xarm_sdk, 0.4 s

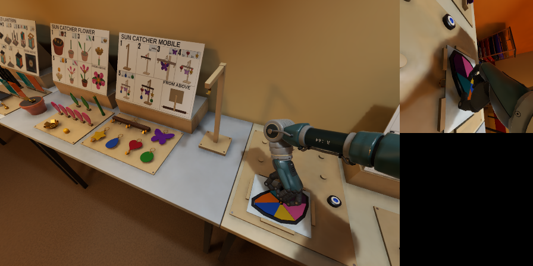R 448 -103 8, -34 20 -92, -56 -83 3, 19, tips 17 23 106, 17 70 107, 7 44 65, -10 42 58, -22 41 53. Base. Camera 129 30 539, 65 28 -70, 40 -92 0
arm.set_servo_cartesian([447.9, -102.6, 7.9, 178.4, 23.2, -34.7])
arm.set_gripper_position(172)
arm.move_thumb(16.6, 22.6, 106.5)
arm.move_index(17.2, 70.0, 107.2)
arm.move_middle(6.6, 44.0, 64.7)
arm.move_ring(-9.9, 42.2, 58.0)
arm.move_little(-21.5, 41.1, 52.7)
base.move(0.0, 0.0, 0.0)

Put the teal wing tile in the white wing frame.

arm.set_servo_cartesian([449.2, -104.0, 6.0, 178.4, 23.3, -34.6])
arm.set_gripper_position(149)
arm.move_thumb(16.6, 24.0, 105.7)
arm.move_index(17.6, 66.6, 106.4)
arm.move_middle(6.6, 44.0, 66.8)
arm.move_ring(-9.9, 41.7, 59.4)
arm.move_little(-21.6, 39.9, 54.8)
